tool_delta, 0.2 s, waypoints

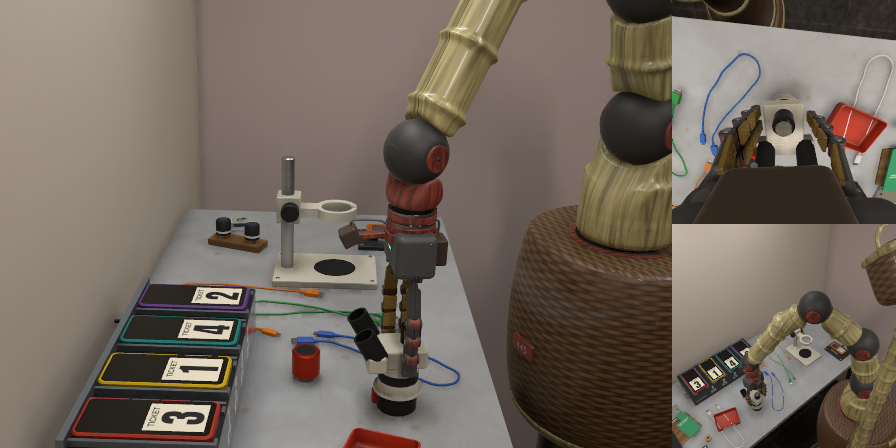R 109 559 1006, 0 100 0, 12 0 -99, 74. Camera 651, 1 35 94, 100 -3 0

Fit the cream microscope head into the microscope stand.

R500499500500500500460
